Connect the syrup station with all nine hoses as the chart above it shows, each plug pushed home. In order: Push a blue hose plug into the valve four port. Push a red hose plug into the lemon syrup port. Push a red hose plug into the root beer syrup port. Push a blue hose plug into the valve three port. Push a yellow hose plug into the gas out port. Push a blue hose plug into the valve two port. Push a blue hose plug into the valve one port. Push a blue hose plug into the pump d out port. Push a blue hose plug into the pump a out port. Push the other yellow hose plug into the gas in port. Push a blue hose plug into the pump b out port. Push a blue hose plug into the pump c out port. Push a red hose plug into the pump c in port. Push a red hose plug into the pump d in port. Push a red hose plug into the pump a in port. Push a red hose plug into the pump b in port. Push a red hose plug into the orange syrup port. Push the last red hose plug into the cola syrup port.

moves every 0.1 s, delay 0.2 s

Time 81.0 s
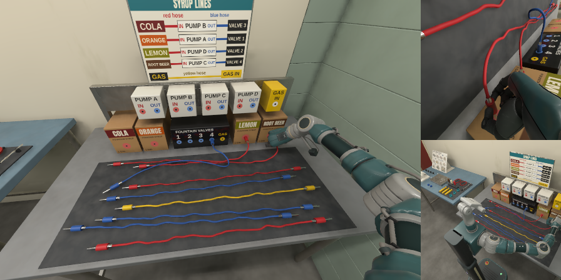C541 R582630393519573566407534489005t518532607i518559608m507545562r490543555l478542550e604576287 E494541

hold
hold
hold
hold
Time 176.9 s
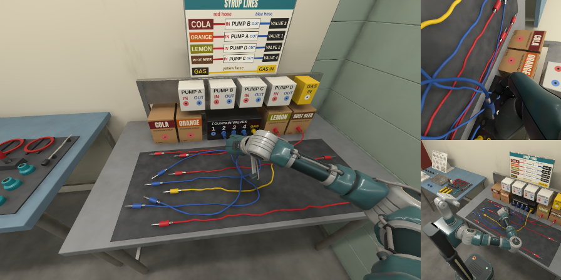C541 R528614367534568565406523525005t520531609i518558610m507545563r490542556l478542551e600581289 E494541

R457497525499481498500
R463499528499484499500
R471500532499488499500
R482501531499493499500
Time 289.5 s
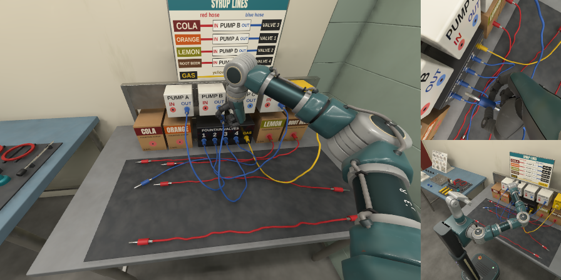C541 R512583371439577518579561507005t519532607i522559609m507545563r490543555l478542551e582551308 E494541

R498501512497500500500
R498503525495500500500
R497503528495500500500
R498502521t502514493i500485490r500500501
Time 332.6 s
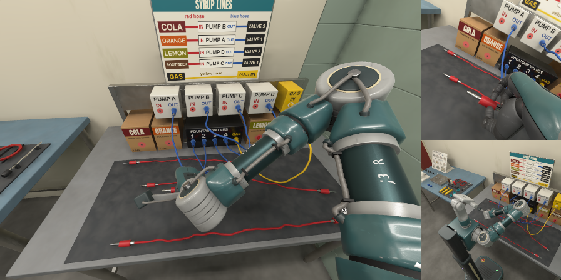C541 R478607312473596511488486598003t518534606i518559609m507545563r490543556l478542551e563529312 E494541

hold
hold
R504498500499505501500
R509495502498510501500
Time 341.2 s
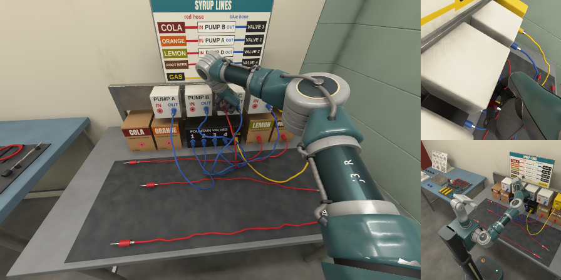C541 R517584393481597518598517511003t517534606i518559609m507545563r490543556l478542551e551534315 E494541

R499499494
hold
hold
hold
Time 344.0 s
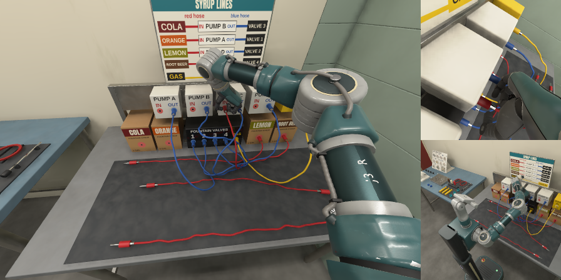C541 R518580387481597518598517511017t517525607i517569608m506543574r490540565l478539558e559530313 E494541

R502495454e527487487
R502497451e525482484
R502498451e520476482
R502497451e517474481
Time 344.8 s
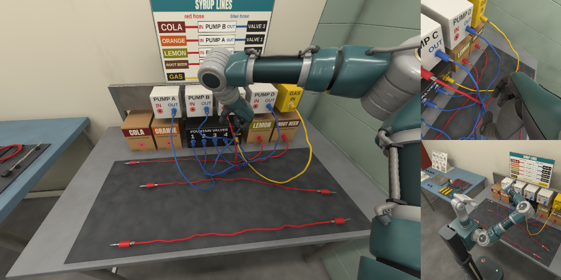C541 R521575351481596519598517512016t517525607i517569608m506543574r490540566l478539559e577515299 E494541

hold
hold
hold
B500502500
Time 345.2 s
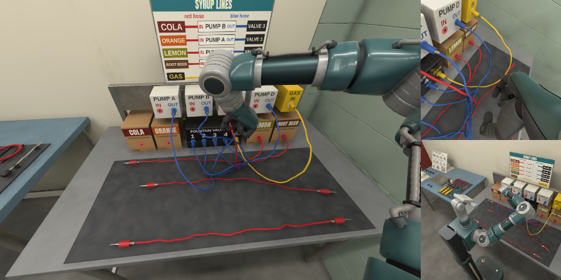C541 R521575346481597518598517511016t517525607i517569608m506543574r490540566l478539559e578514298 E494541

B500511499
B500525497
B500537495
B500538495
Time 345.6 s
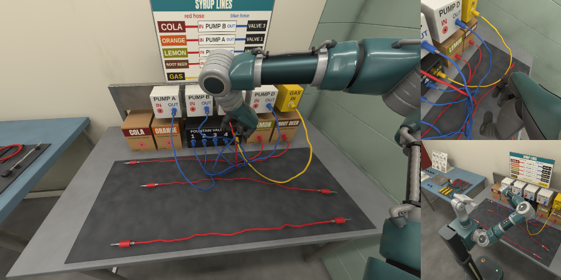C541 R521575346481597518598517511016t517525607i517569608m506543574r490540566l478539559e575514298 E494541

R499500499500500500500 B500526497
hold
hold
hold
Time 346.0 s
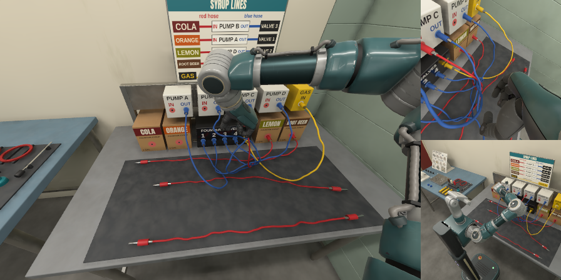C541 R522575346481597518598517511016t517525607i517569608m506543574r490540566l478539559e580514298 E494541

hold
hold
hold
hold
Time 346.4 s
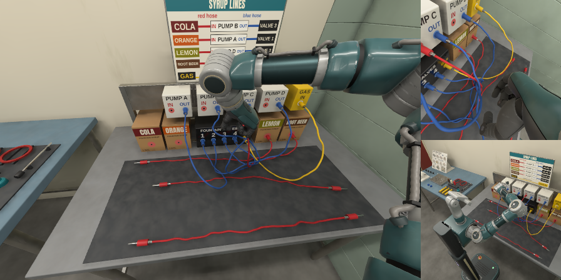C541 R521575346481597518598517511016t517525607i517569608m506543574r490540566l478539559e578514298 E494541

hold
R487500498501495500500
R474500498501489499500
R462499497502485499500
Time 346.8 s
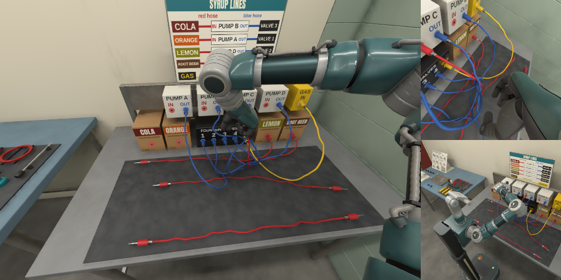C541 R520575346480596517598517514016t517525607i517569608m506543574r490540566l478539559e577514299 E494541

R457499497503482499500
R455499496503481499500e474494507
R454500495502481499500e472495507
R454500495502481499500e474497506
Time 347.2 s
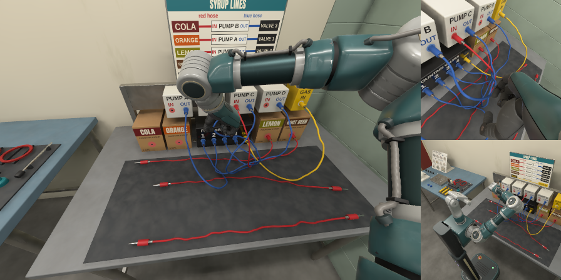C541 R503574345478596515591515538016t517525607i517569608m506543574r490540566l478539559e567512302 E494541

R454501495503480500500e475499506
R455500495503480500500e475499505
R454499494503481500500e474499505
R454500494503481499500e473500504
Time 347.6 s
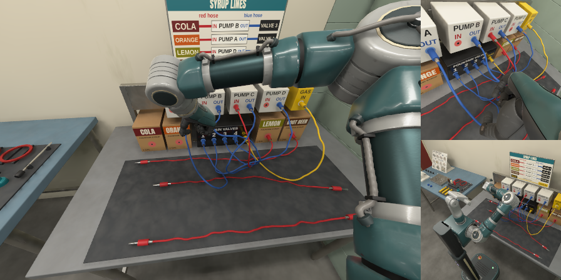C541 R484574343475596512577512563016t517525607i517569608m506543574r490540566l478539559e556511305 E494541

R455501494503481499500e474502504
R455501495503480499500e475503504
R455502496503480500500e475504503
R456506498503481500500e475506503
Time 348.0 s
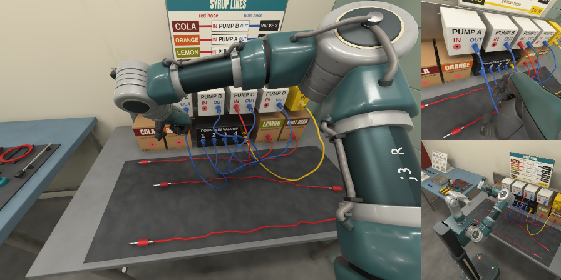C541 R463574341474596507554508584016t517525607i517569608m506543574r490540566l478539559e544512307 E494541

R457510500502481500500
R459516505503481499500
R462524511503481499500
R467534517503482500500
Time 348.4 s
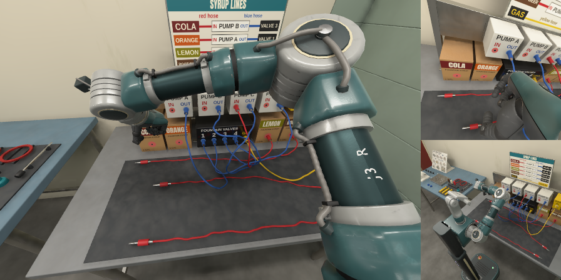C541 R445579342474596503528505596016t517525607i517569608m506543574r490540566l478539559e534516309 E494541

R473541523502484500500e485529510
R481545527502487500500e490538512
R487547528502489500500e495547513
R491549529502490500500e497557513
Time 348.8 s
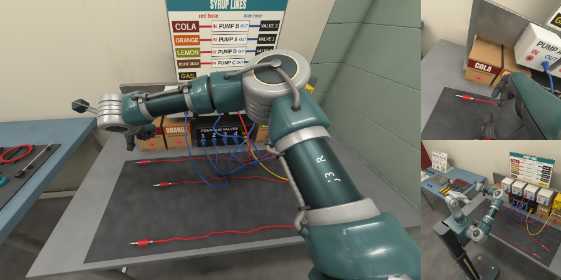C541 R435593350474597499508503600016t517525607i517569608m506543574r490540566l478539559e527529313 E494541

R492549529502491500500e499561509
R492550528502491501500
R493549525502492500500
R497541517e497554496
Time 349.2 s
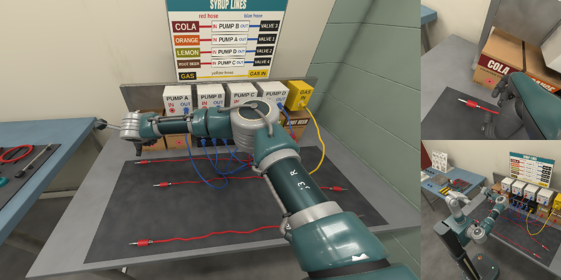C541 R430613362474597497494501600016t517525607i517569608m506543574r490540566l478539559e524552316 E494541

R500531507501499500500e500550496
R503519502e501528497
hold
hold
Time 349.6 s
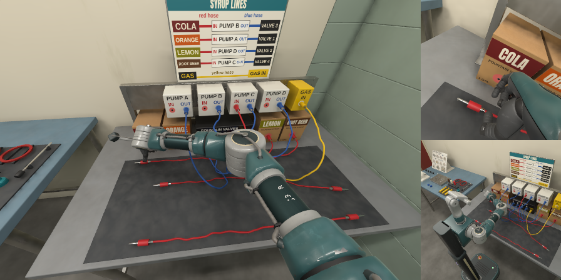C541 R429626367475597497489500599016t517525607i517569608m506543574r490540566l478539559e523568315 E494541

hold
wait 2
R501501500
R502501500
hold
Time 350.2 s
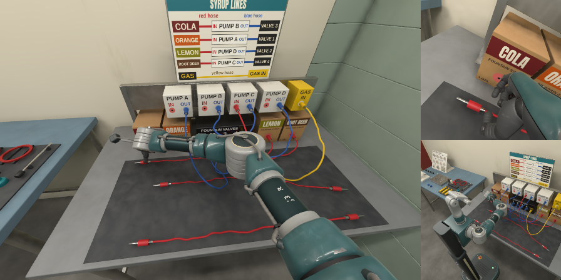C541 R430627367475597497490500599016t517525607i517569608m506543574r490540566l478539559e523569315 E494541

hold
hold
R490513500497498500500
R482525501495496500500
R484531501496497500500
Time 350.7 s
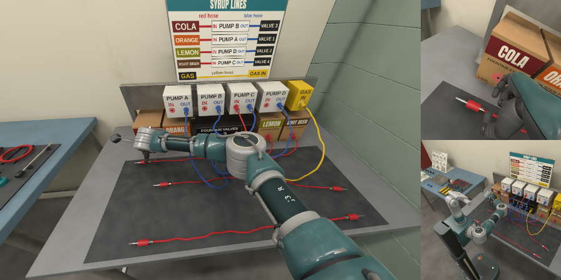C541 R429628367474597496489501599016t517525607i517569608m506543574r490540566l478539559e521570315 E494541

R493527501
R498517500500500500500
hold
hold
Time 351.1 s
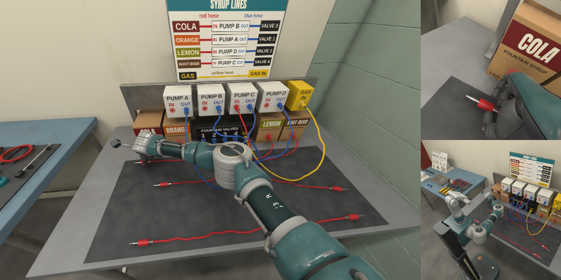C541 R425639367475596491486506599016t517525607i517569608m506543574r490540566l478539559e514576311 E494541

R501501499
hold
R501503499
R500504499
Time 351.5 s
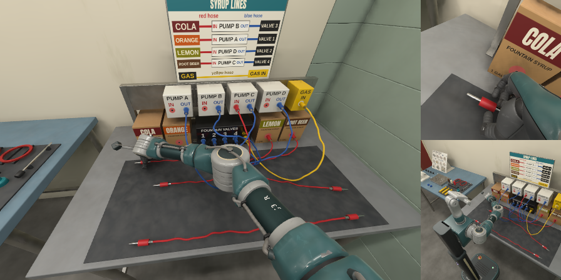C541 R424639367475596491486505599016t517525607i517569608m506543574r490540566l478539559e514576311 E494541

hold
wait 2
Rt500505500i500495500
hold
Ri500495500
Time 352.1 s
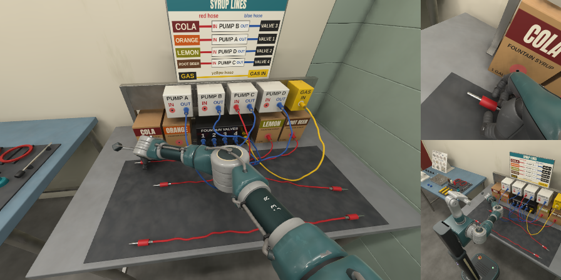C541 R424640367475596491486505599015t517525607i517568608m506543574r490540566l478539559e514577311 E494541

Ri501495500
Ri501495500
Rt501501500i501495500
Rt500503500i500495500
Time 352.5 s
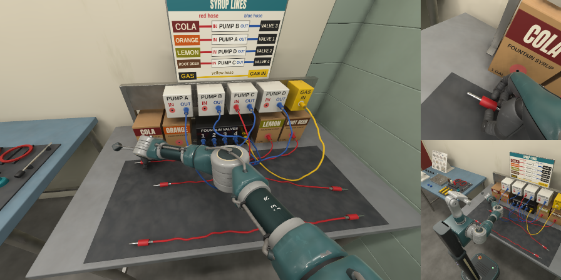C541 R424640367475596491486505599008t517530607i518562608m506543574r490540566l478539559e514577311 E494541

Ri499500500
Rt501508496i501492496m500500499r500500499l501500499
Rt502516491i504484490m500500497r500500497l501500498
Rt503522486i505478484l501500497
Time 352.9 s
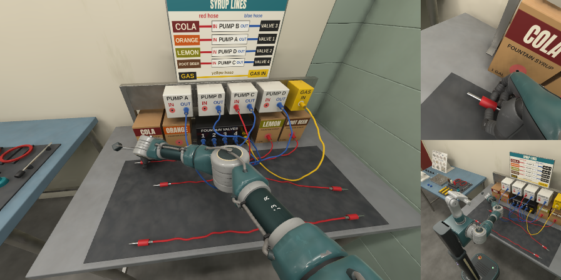C541 R424640367475596491486505599005t517532607i518561608m506543574r490540566l479539559e514577311 E494541

Ri505479485m500500497r500500497
R500496499t502522487i505477485m500500497r500500497l500500498
R500488499i505477484m500500497r500500497l500500498
R503480492m500500497r500500497l500500498e510487507
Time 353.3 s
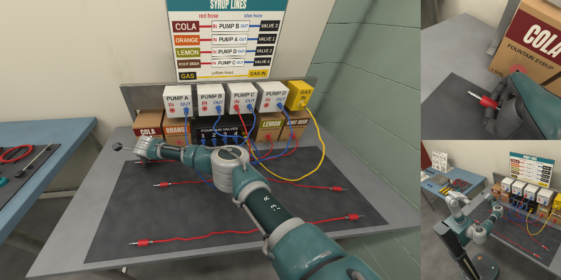C541 R424640367475596491486505599003t518533606i518560608m506543570r490540562l479540556e514576311 E494541

R507478477t502522486m500500497r500500497l500501498e522487510
R511478465e529496509
R513478458i505477483m500500497r500501498l500501498e530500507
R514479456e527497506
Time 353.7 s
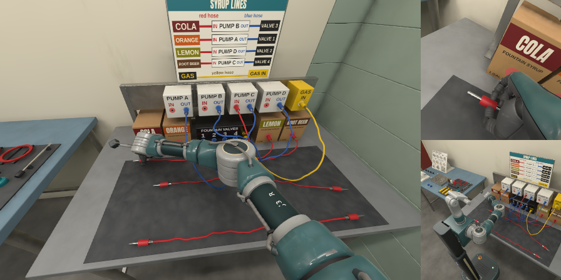C541 R427631359475596492486505599003t518534606i518560608m506543566r490540559l479540553e522573314 E494541

R514480455e523493505
R514480455m500501499r499501499l500501499e519492504
R514480454e515492503
R514481454e514491503
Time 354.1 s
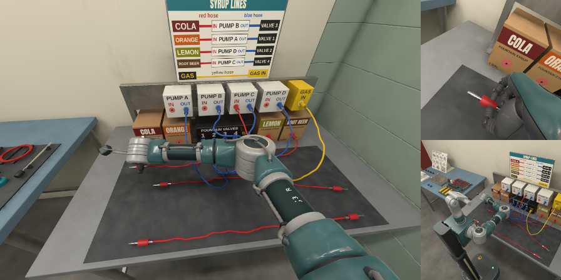C541 R433622341474596492486504599003t518534606i518560608m506543564r490541557l478541552e533571316 E494541

R514480454m500501499r500501499
R514480455
R513481454
R512483458e501486502
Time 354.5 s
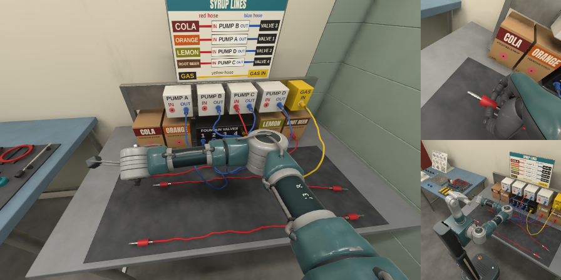C541 R439613323474596492486504599003t518534606i518560608m506545563r490542556l478542551e537568317 E494541

R510486466e499482502
R506491478e497486501
hold
R499500497
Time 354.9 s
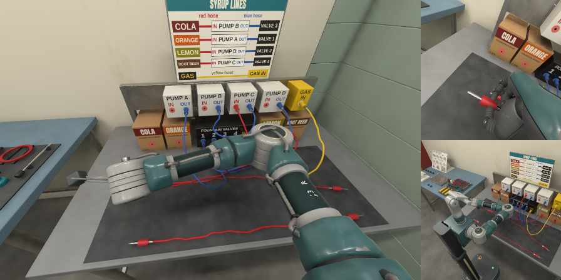C541 R444607310475596492486504599003t518534606i518560608m506545562r490542556l478542551e537563318 E494541

R499500499
hold
hold
hold
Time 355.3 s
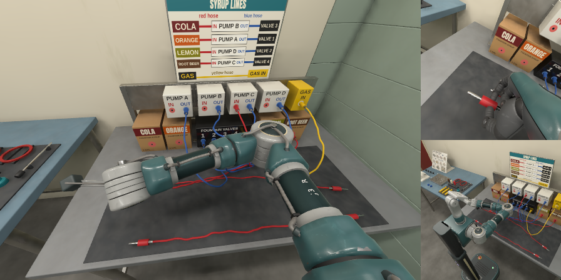C541 R444606309475596492486505599003t518534606i518560608m506545562r490542556l478542551e537562318 E494541

R498501498
hold
hold
hold
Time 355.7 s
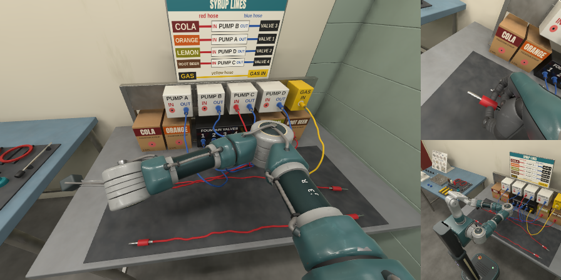C541 R444607308475596491486505599003t518534606i518560608m506545562r490542556l478542551e537562318 E494541

Re501492501
R499500499t501521487i505476482r500501499e499480501
hold
hold
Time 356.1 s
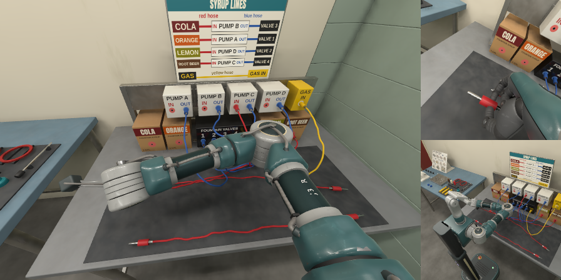C541 R443607308475596491486505599003t518534606i518560608m506545562r490542556l478542551e537559318 E494541

Re498456498
hold
R500499499500500500500
hold
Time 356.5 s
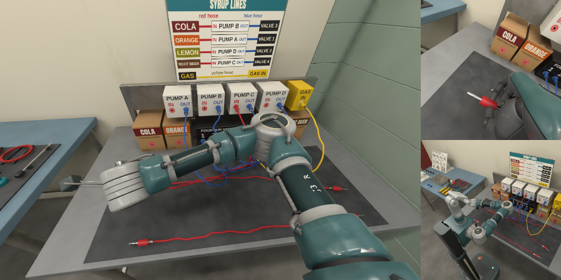C541 R443606309475596492486505599004t517534606i519560609m506545562r490543556l478542551e536546318 E494541

hold
hold
hold
R513498502500505500500e510494500
R529495504499511500500e521493500
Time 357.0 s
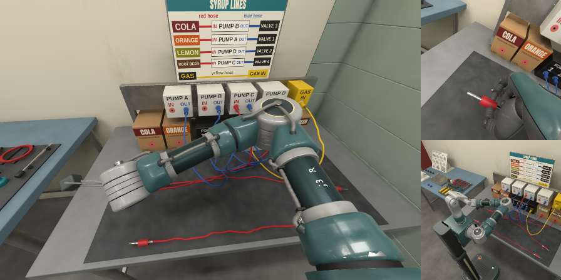C541 R444607308475596491486506599004t517534606i519560609m506545562r490543556l478542551e536547318 E494541

R543491507499515500500e532492499
R549491508499518501500e538494498
R552491508499519501500e541494496
R553490508498520500500e540492493
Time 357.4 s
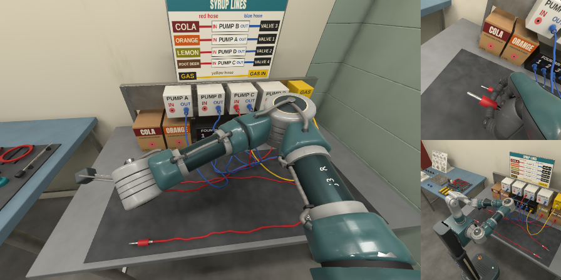C541 R457604311473596494502507600004t517534606i519560608m506545562r490543556l478542551e548544317 E494541

R553490508498520500500e543493491
R552490508499520500500e542495489
R552490508499519500500e543495486
R552490509498519500500e545496483
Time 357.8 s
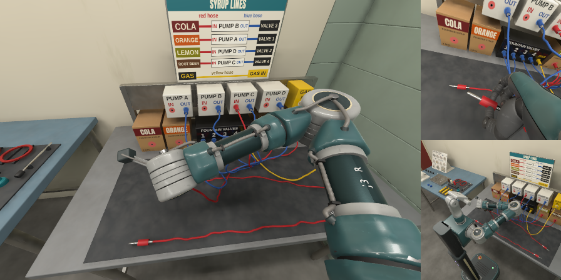C541 R481599315470595501533509594004t517534606i519560608m506545562r490543556l478542551e566542314 E494541

R553490509498520500500e544496480
R552491508498520500500e542498478
R551490508499519500500e541498475
R551490508499519500500e541498472
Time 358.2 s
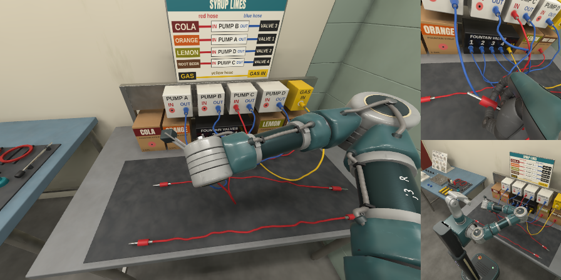C541 R501595319471595507555511583004t517534606i519560608m506545562r490543556l478542551e584541306 E494541

R552490509498520500500
R552490511498520500500
R551490515499519500500t502521488i505476481
R550490519499519500500
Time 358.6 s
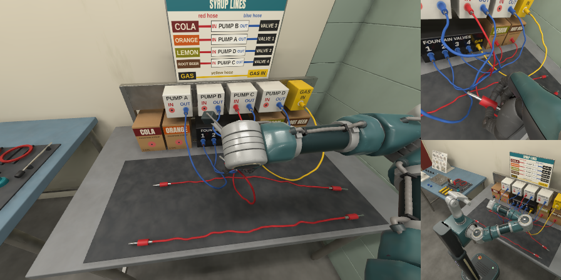C541 R523590323472595513576514563004t517534606i519560608m506545562r490543556l478542551e600541293 E494541

R547491524499518500500e522501475
R545492528499517500500
R542492533499516500500
R539493537499515500500
